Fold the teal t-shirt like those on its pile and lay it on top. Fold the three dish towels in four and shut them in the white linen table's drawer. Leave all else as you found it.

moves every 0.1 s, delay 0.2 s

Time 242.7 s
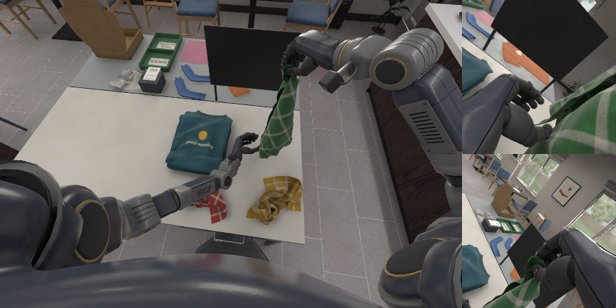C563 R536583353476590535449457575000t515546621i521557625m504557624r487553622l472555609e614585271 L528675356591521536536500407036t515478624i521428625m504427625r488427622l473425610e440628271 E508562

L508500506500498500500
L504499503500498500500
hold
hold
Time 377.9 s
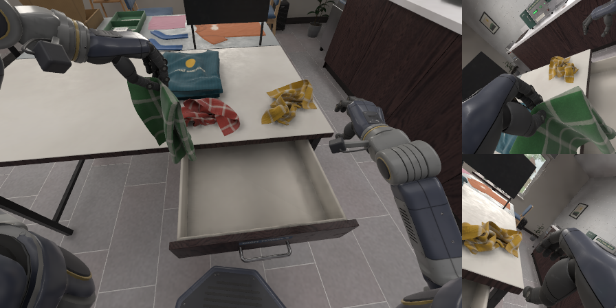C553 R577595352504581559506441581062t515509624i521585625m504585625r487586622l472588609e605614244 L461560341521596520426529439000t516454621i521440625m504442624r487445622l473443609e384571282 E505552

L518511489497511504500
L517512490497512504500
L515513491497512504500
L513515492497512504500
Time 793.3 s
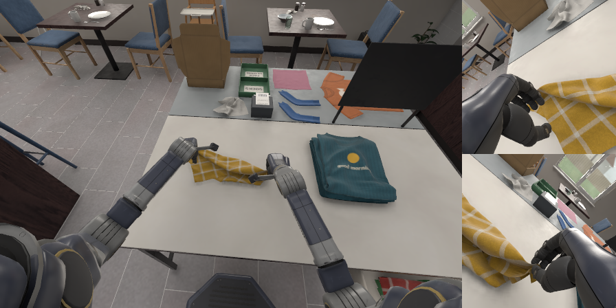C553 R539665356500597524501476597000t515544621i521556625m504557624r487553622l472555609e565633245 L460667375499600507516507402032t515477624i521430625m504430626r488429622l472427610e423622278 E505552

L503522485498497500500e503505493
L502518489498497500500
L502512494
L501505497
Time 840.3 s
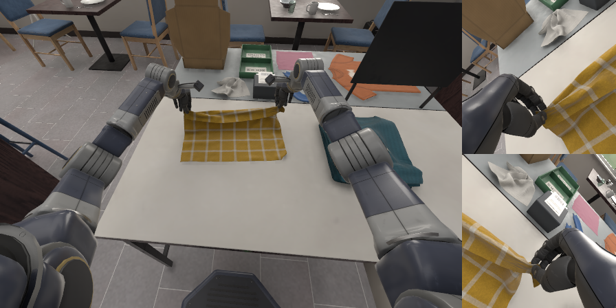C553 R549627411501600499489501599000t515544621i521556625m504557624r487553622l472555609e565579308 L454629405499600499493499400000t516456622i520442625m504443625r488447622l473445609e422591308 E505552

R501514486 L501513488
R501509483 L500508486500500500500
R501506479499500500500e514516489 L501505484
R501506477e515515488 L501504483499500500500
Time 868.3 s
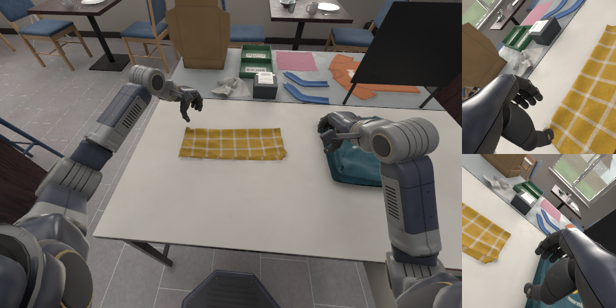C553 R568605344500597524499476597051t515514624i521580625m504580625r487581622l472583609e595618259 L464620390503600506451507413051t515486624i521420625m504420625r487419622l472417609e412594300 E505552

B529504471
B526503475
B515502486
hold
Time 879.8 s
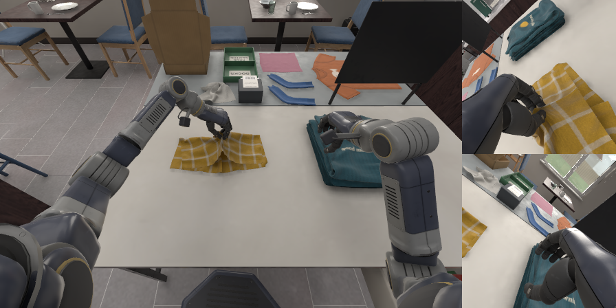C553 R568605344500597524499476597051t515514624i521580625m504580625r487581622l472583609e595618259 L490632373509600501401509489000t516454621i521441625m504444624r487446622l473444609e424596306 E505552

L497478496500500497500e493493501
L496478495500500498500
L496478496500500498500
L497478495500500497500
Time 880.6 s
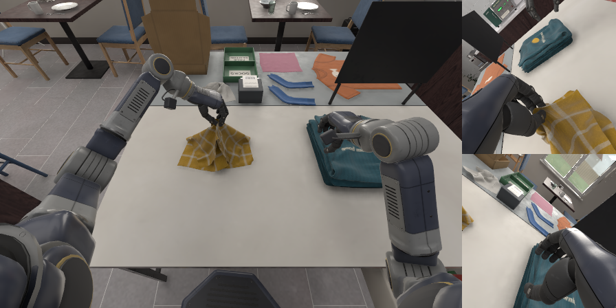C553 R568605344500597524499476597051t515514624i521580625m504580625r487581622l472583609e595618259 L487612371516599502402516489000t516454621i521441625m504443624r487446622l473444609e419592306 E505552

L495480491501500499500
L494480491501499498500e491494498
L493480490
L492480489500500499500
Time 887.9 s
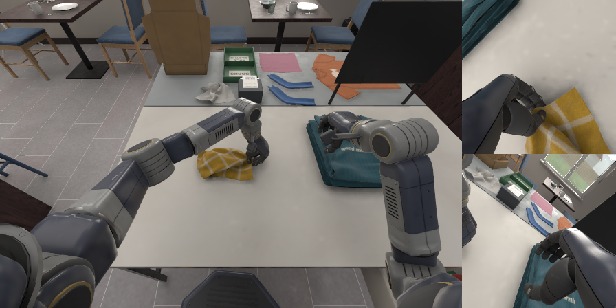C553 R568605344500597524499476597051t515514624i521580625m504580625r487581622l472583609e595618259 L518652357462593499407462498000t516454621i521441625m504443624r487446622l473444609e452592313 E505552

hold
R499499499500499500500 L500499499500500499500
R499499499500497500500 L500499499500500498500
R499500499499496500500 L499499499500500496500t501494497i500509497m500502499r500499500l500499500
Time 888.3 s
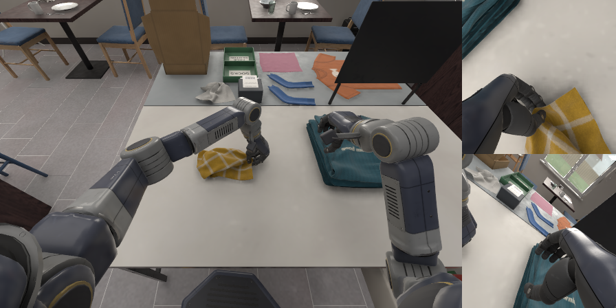C553 R568605344500597524499476597051t515514624i521580625m504580625r487581622l472583609e595617259 L518651357462593499407462498000t516454621i521441625m504443624r487446622l473444609e451591314 E505552

R499500499499495500500 L499499499500500495500t500506501i500502499m500498500r500494500l500495500
R498500499499495500500 L499499499500500495500t499514503i500498500m500495501r500492500l500494500
R498501498500495500500 L499498499500500496500t499515503i500496500m500494501r500493500l500494500
R498501498500495500500 L499498499501500496500t499514503i500493501m500493501r500493500l500493500
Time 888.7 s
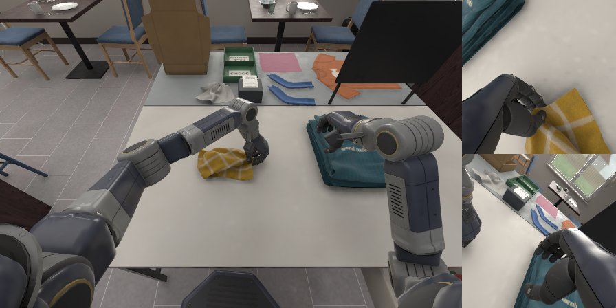C553 R568605344498597523492477597051t515514624i521580625m504580625r487581622l472583609e596617259 L518651357468595499405468498000t516456621i521442625m504443624r487443621l473441609e449592313 E505552

R498502498499495500500 L499497499501500495500t500507501
R497502498499494500500 L499497499500500495500t500506500i500495500m500495500r500494500l500493500
R496502498499494500500 L498497499500500495500t500503500i500497500r500497500l500496500
R495503498499492499500 L498495499500500496500t500505500i500495500m500495500r500495500l500495500
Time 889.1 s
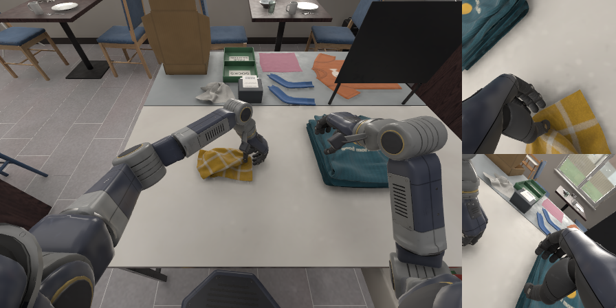C553 R567606344496598521485478596051t515514624i521580625m504580625r487581622l472583609e596617259 L518650358475597500403475498021t515471624i521435625m504435625r487435621l473433610e446594312 E505552

R493504498498489499500r500499500 L498491500500500496500
R488506498498487499500 L498483501500500496500t500504500i500496500m500496500r500496500l500496500
R483507497498485499500t500502500m500499500l501499500 L498476503500500496500t500503500i500497500m500497500r500497500l500497500
R479509497497484499500t500501500i500499500 L497474504500500497500t500504500i500496500m500496500r500496500l500496500
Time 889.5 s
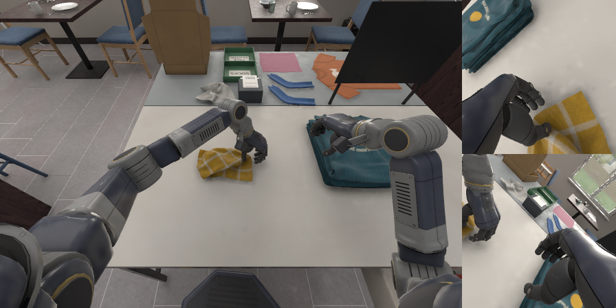C553 R565608343494598518471481594051t515514624i521580625m504580625r487580622l472583609e597617258 L518647358481598500402481498031t515476624i521430625m504430625r487429622l473428610e443596311 E505552

R478509498498484499500r500499500 L496475505500500497500
R480510498498484499500l500499500 L494479508500500496500e496490505
R481510498498484499500t500501500r500499500 L492482511500500496500
R481510498498485498500t500505500i500498500m500498500e502495507 L488485514500499497500
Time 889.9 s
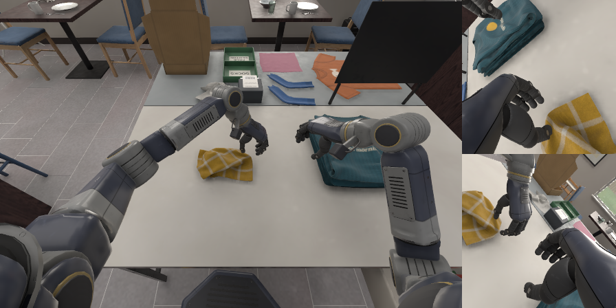C553 R556612342492599513449484584050t515515624i521579625m504579625r487580622l473582609e596616260 L517637360486599500401486498039t515480624i521426625m504426625r487425622l473424610e441593312 E505552

R481510498499485498500t500501500r500499500l500499500e502494508 L485485517500499497500
R481510498499484498500t500505500i500497500 L482486519500500497500
R481511498498484498500t499500500i500500501r500499500l500499500 L481487520500500496500t500501500l500499500
R481512498498484498500t500499500i500499500r500499500l500499500 L481489520500499496500
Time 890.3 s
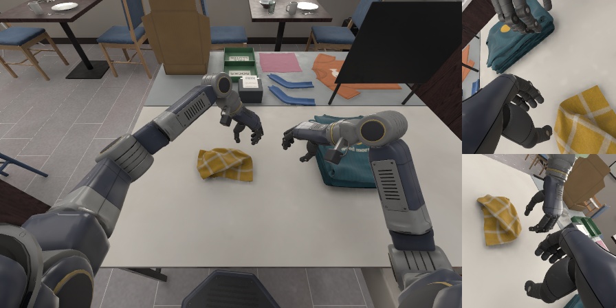C553 R548617342492599509430488570046t515517624i521578625m504578625r487579622l473581609e597615263 L512630367491600500400491497040t515480624i521426625m504426625r487425622l473424610e439589314 E505552

R481512498498484498500t500499500m500499500r500498500l500499500 L482490519500499497500
R480513499499484498500r500499500l500499500 L484492516501500497500
R480514499499485499500r500499500l500499500 L486494513501500497500i500499500m500499500r500499500
R479515499499485499500 L489496509
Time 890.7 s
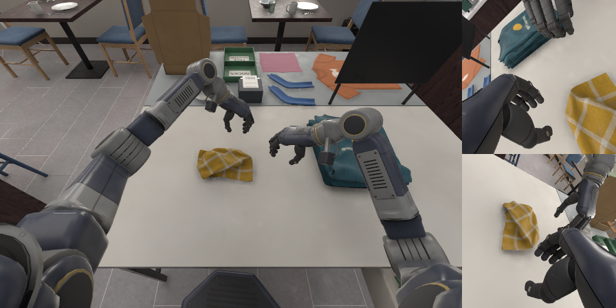C553 R540623341494600504414493551044t515517624i521576625m504577625r487577622l473580609e596613268 L504626376497600500400497496040t514481624i521426625m504426625r487425622l472423610e438586315 E505552

R478516500499484498500r500499500l500499500 L492498506500500499500
R478518501499484498500i500499500m500499500 L494499504500500499500
R477519502500484498500i500500501 L495499504
R476521503500484498500t500505500i500498500m500498500 L496499503
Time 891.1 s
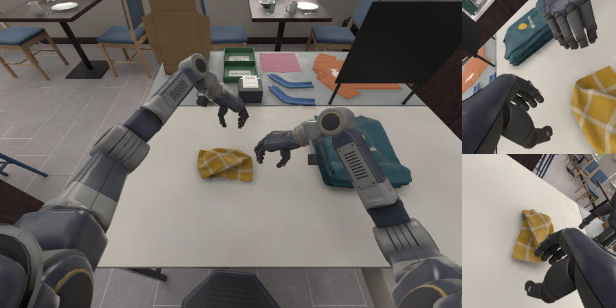C553 R530630341496600501404496528044t515517624i521576625m504576625r488577622l472579609e593611274 L500624381500600500400500496041t514481624i521425625m504425625r487424622l472423610e438584316 E505552

R477521504500485498500t500501500i500499500m500499500 L497499501
R481518504500488499500 L498500500
R486513502500491499500m500501500
R493506500
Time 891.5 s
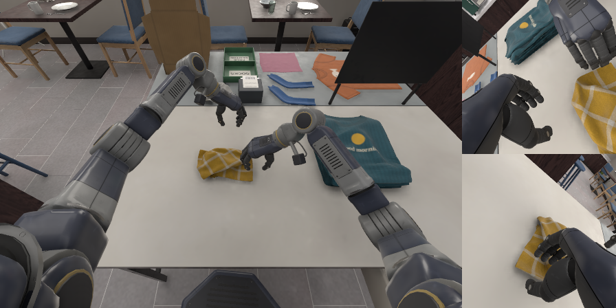C553 R521640343499600500400499505040t515520624i521575625m504575625r488576622l472578609e587609282 L499624382500600500400500496041t514481624i521425625m504425625r487424622l472423610e439583316 E505552

R498501499 L500499498
hold
hold
hold
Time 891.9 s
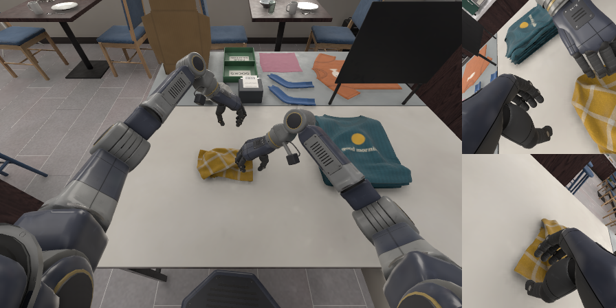C553 R518642343500600500400500500042t515519624i521575625m504576625r488576622l472578609e585608284 L499624382500600500400500496041t514481624i521425625m504425625r487424622l472423610e439583316 E505552

hold
R500502499
R500506500
R499510500e500500501
R499512500
R499513501
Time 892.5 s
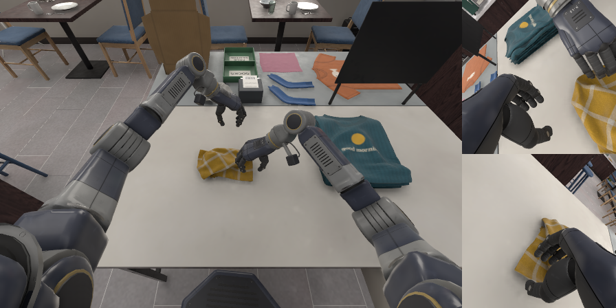C553 R518643344500600500400500500042t515519624i521575625m504576625r488576622l472578609e584609284 L499625382500600500400500496041t514481624i521425625m504425625r487424622l472423610e439583316 E505552

R499514500
R499513500
R499512500
R499510500
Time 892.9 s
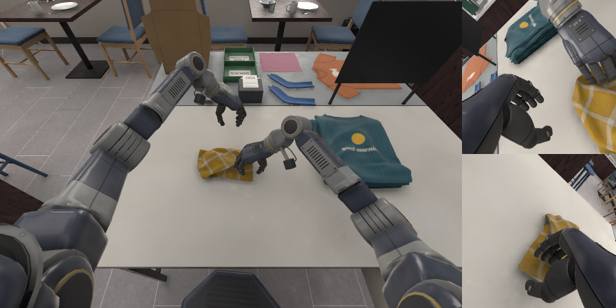C553 R517649344500600499400500500042t515519624i521575625m504576625r488576622l472578609e584610283 L499624382500600500400500496041t514481624i521425625m504425625r487424622l472423610e439583316 E505552

R499507500
R500503500
Ri500501500
R501502499500500500500
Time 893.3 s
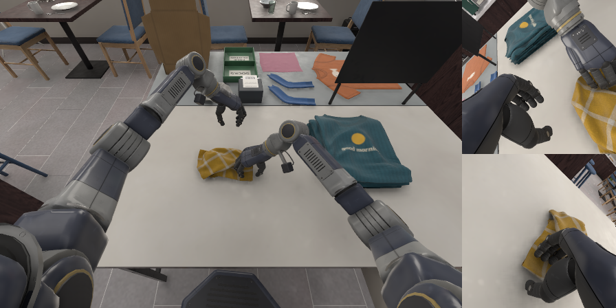C553 R517654345500600500400500500041t515519624i521574625m504575625r488576622l472578609e583611283 L499624382500600500400500496041t514481624i521425625m504425625r487424622l472423610e439583316 E505552

hold
Rr500496500l500496500
R500502499t500506499i500498500m500499500r500494500l500494500
Rt500502500i500499500m500498500r500498500l500498500
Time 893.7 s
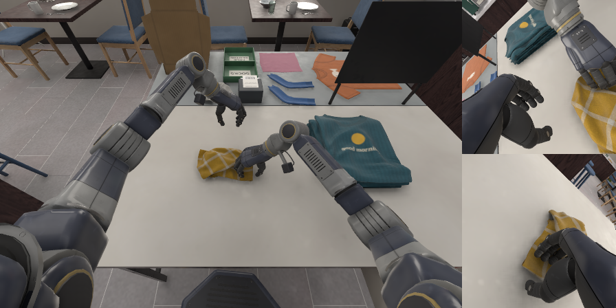C553 R517654345499600500400499500041t515519624i521574625m504575625r488576622l472578609e583611283 L499624382500600500400500496041t514481624i521425625m504425625r487424622l472423610e439583316 E505552

Rt501507499i500497500r500497500l500497500
Rt500501500m500497500r500499500l500499500
Rt500502500i500499500m500499500r500497500l500497500
Rt500509499i500495500m500497500r500497500l500497500
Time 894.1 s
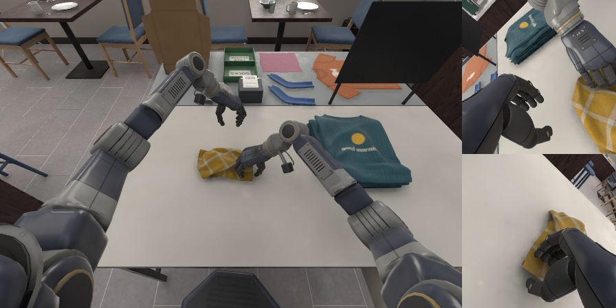C553 R517654345499600500400499500037t515522624i521573625m504574625r488572622l472574609e583611283 L499624382500600500400500496041t514481624i521425625m504425625r487424622l472423610e439583316 E505552

Rt500501500i500500501m500499500
Rt500507499i500496500m500497500r500498500l500498500
Rt500498501i499500500m499500500
Rt501507499i500496499m500498499r500499500l500498500
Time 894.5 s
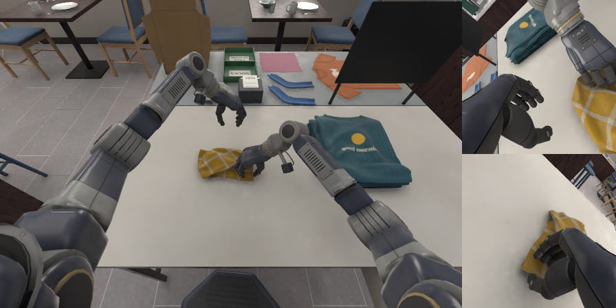C553 R517654345499600500400499500029t515528623i521571625m504572625r488569622l472571609e583611283 L499624382500600500400500496041t514481624i521425625m504425625r487424622l472423610e439583316 E505552

Rt501513497i500492499m500496499r500498500
Rt501516495i500490498m500495499l500498500
Rt501514495i500491498m500495499r500497500l500498500
Ri500493498m500495499r500497500l500497500
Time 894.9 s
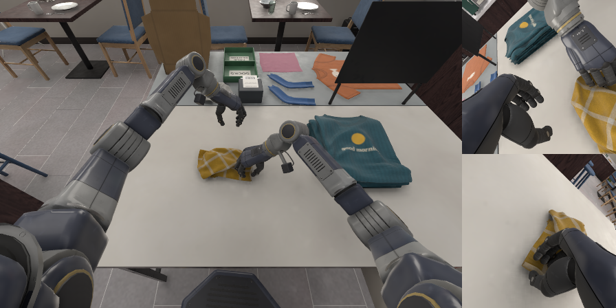C553 R517654345499600500400499500015t516537622i521566624m504568624r488566622l472568609e583611283 L499624382500600500400500496041t514481624i521425625m504425625r487424622l472423610e439583316 E505552

Rr500497500
Rt500504499i500496499m500497500l500497500
Ri499495499r500498500
Rt501505499m500498500
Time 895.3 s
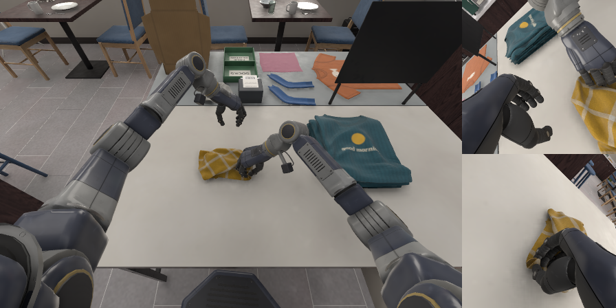C553 R517654345499600500400499500001t516545619i521561623m504562623r488563622l472565609e582611283 L499624382500600500400500496041t514481624i521425625m504425625r487424622l472423610e439583316 E505552

Rt501505499i500494499m500498500r500498500l501498500
Rt501506498m500498500r500498500
Rt501506498i500493499m500498500r500498500l500498500
Rt501507498i499492498m500498500r500498500l500498500
R501501499m500498500r500498500l500498500
Rt501508497i500492498m500498500r500498500l500498500
Ri500491497m500497499r500498500l500498500
Rt501509496
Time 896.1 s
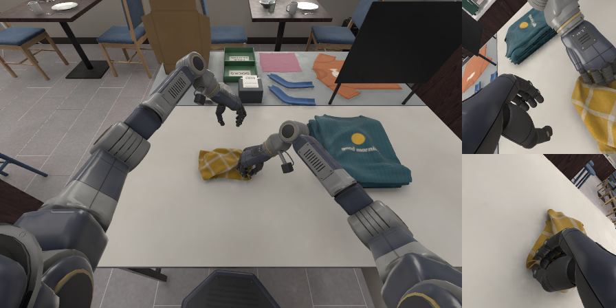C553 R517654345499600500400499500000t516546620i521560624m504559624r488558622l472560609e582611283 L499624382500600500400500496041t514481624i521425625m504425625r487424622l472423610e439583316 E505552

hold
Rr500499500l500499500
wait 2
R501497499i499490497
R501492500500500500500m500497499
R501485501500500501500
R500479501500500502500t501510496
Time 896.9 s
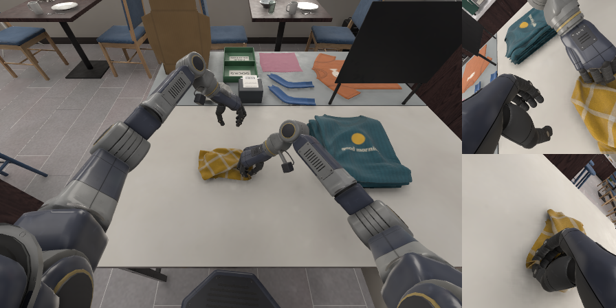C553 R517653345499600500400499499000t516546620i521560625m504558624r488556622l472558609e583611283 L499624382500600500400500496041t514481624i521425625m504425625r487424622l472423610e439583316 E505552

R500477501r500499500
R500478501501500502500l500499500
R500479501i500490497m501497499e504491506
R500478502500500502500
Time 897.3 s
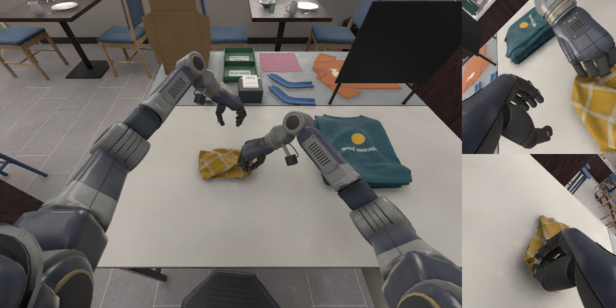C553 R517644346497600500400497500000t516546621i520560625m504558624r488556622l472558609e583609285 L499624382500600500400500496041t514481624i521425625m504425625r487424622l472423610e439583316 E505552

R500478502
R500479501500500501500i499489496
R500479501500500502500t501511496
R499478502
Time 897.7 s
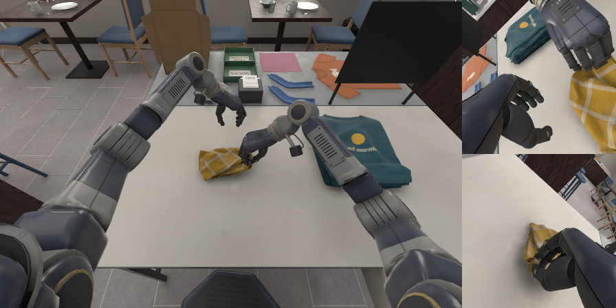C553 R517635347494600500400494500000t516546621i521560625m504558624r488555622l472557609e585606287 L499624382500600500400500496041t514481624i521425625m504425625r487424622l472423610e439583316 E505552

R499478502500500501500r500499500
R499479502500500502500m500496498l500499500
R500479502i500488496
R500479502500500501500
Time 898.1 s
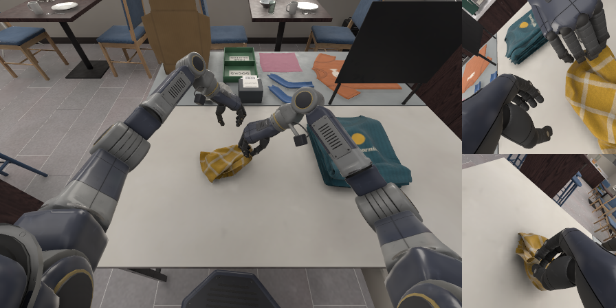C553 R517626348492600500400492500000t516546621i520560625m504558624r488555622l472557609e585602290 L499624382500600500400500496041t514481624i521425625m504425625r487424622l472423610e439583316 E505552

R499483501500500501500m500496499
R499488500500500501500t501511495e501492505
Rr500499500
R500498500m500497499l500499500
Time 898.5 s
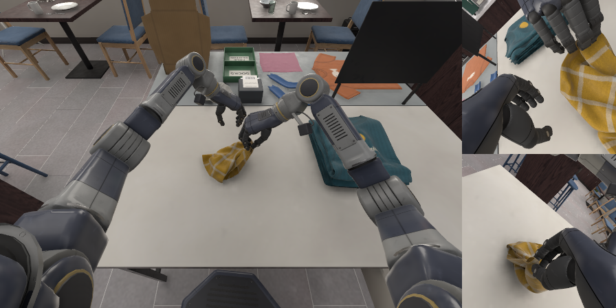C553 R517619349490600500400490500000t516546621i521560625m504557624r488554622l472556609e585599292 L499624382500600500400500496041t514481624i521425625m504425625r487424622l472423610e439583316 E505552

hold
R500499499t501512495
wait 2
Ri499487496m501497499
hold
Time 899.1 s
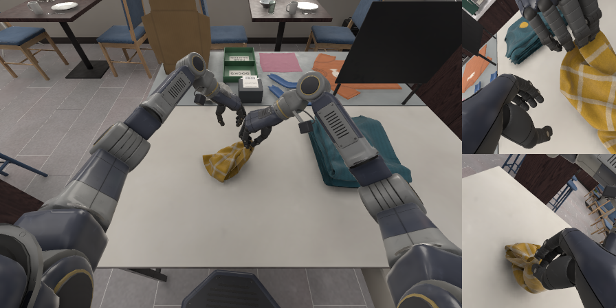C553 R517617350490599500401490500000t516547621i521560626m504556624r488554622l472555609e586598293 L499624382500600500400500496041t514481624i521425625m504425625r487424622l472423610e439583316 E505552

R501497499
R502492500m500496498r500499500l500499500
R504485502500501501500t501513494
R506479504
R509477505500501500500
R509478505500501500500
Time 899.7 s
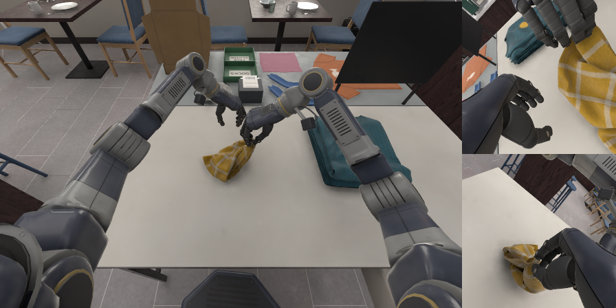C553 R517614350489599500401489500000t516546622i521560626m504556624r488553622l472555609e586596294 L499624382500600500400500496041t514481624i521425625m504425625r487424622l472423610e439583316 E505552

R510479505500501501500
R511479505500501501500
R511479506500502500500
R511480506500502500500
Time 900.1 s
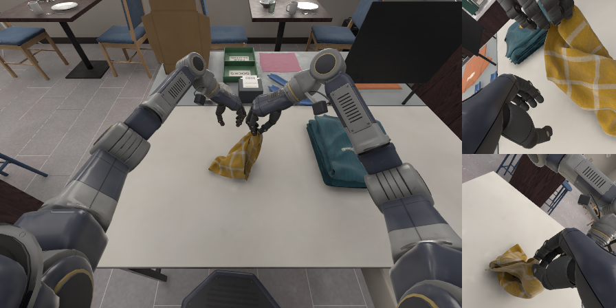C553 R522604353488599500401488502000t516546622i521560626m504556624r488553622l472554609e587591296 L499624382500600500400500496041t514481624i521425625m504425625r487424622l472423610e439583316 E505552

R512481506e505484504
R514482506500501501500
R515482506500502501500
R515482506
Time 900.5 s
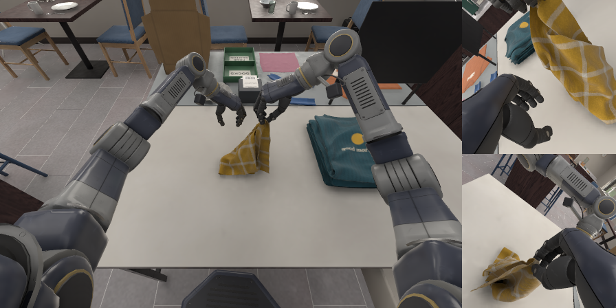C553 R527596356488599500401488504000t516546622i521560626m504556624r488553622l472554609e589585298 L499624382500600500400500496041t514481624i521425625m504425625r487424622l472423610e439583316 E505552

R516483506501502500500
R517484507
R515486506500501500500
R511489504500501500500
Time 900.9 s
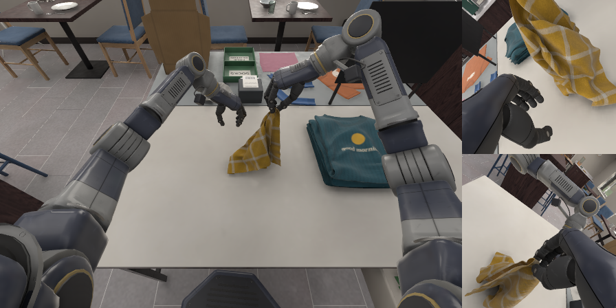C553 R533588359486599501401486507000t516546622i521560626m504556624r488553622l472554609e590579299 L499624382500600500400500496041t514481624i521425625m504425625r487424622l472423610e439583316 E505552

R506493502
R502497500
hold
hold
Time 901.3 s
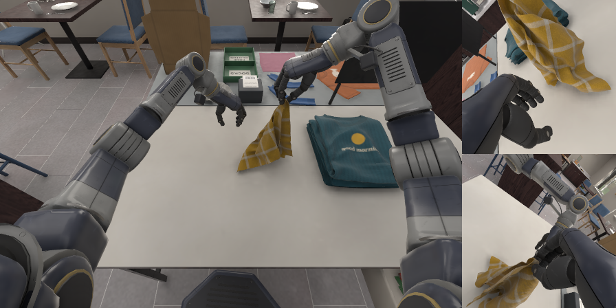C553 R539583362486599501401486508000t516546622i521560626m504556624r488553622l472554609e591575300 L499624382500600500400500496041t514481624i521425625m504425625r487424622l472423610e439583316 E505552

hold
hold
hold
R499500498
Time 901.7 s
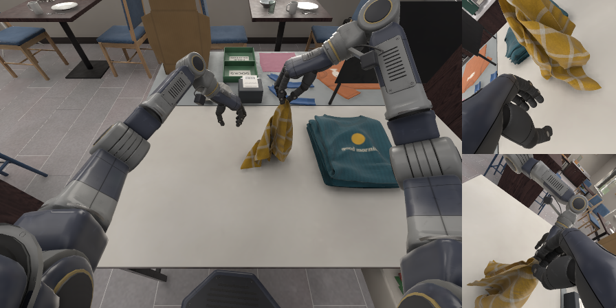C553 R539583362486599501401486508000t516546622i521560626m504556624r488553622l472554609e591575300 L499624382500600500400500496041t514481624i521425625m504425625r487424622l472423610e439583316 E505552

hold
hold
hold
hold
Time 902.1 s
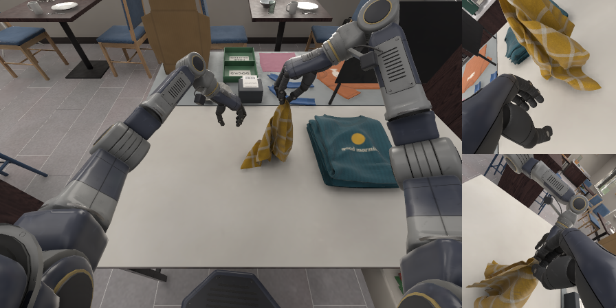C553 R539584362486599501401486508000t516546622i521560626m504556624r488553622l472554609e591575300 L499624382500600500400500496041t514481624i521425625m504425625r487424622l472423610e439583316 E505552

hold
hold
hold
hold
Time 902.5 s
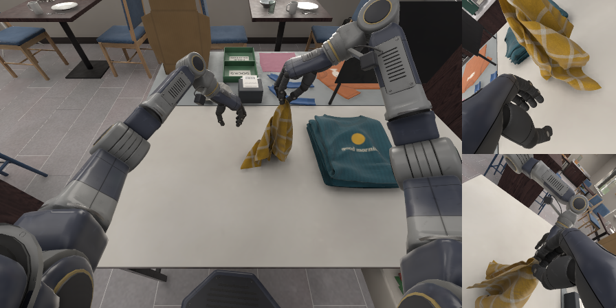C553 R539584362486599501401486508000t516546622i521560626m504556624r488553622l472554609e591575300 L499624382500600500400500496041t514481624i521425625m504425625r487424622l472423610e439583316 E505552

hold
hold
hold
hold
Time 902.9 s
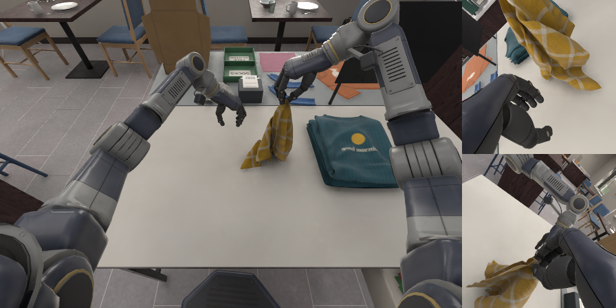C553 R539584362486599501401486508000t516546622i521560626m504556624r488553622l472554609e591575300 L499624382500600500400500496041t514481624i521425625m504425625r487424622l472423610e439583316 E505552

hold
hold
hold
hold
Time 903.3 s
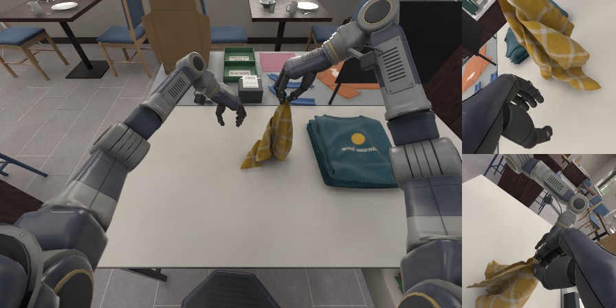C553 R539584362486599501401486508000t516546622i521560626m504556624r488553622l472554609e591575300 L499624382500600500400500496041t514481624i521425625m504425625r487424622l472423610e439583316 E505552

hold
L499499498500499500500t501501500l500499500
L497500497500496500500
L495502495500493500500t500502500i500499500m500499500r500499500l500498500
L493503492500489499500t500501500
L493503490501486499500t500502500i500498500m500498500r500498500e478515489
